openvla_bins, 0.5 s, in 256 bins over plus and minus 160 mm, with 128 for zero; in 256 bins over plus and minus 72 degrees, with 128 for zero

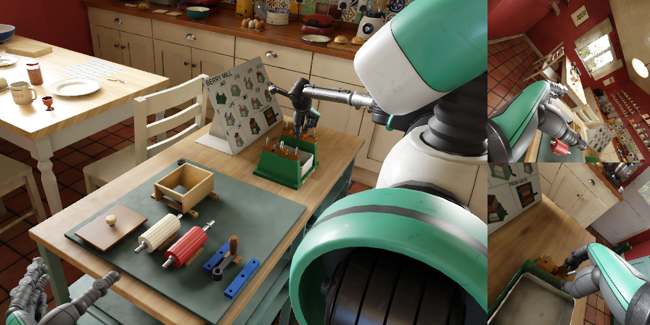R 204 -105 1375, -7 86 50, 53 -39 75, 17, tips 15 29 124, 24 61 125, 6 61 125, -10 43 56, -22 42 51. L -235 153 522, 23 -56 79, 97 7 -23, 96, tips 15 12 123, 21 -106 124, 4 -106 125, -13 -107 122, -28 -104 102. Base. Camera 738, 5 -85 -52

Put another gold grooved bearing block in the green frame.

128 128 129 128 128 128 77 126 107 133 130 143 131 128 142 132 128 127 129 128 127 129 128 128 128 128 128 128 255 128 128 128 128 128 128 128 128 128 128 128 128 128 128 128 128 128 128
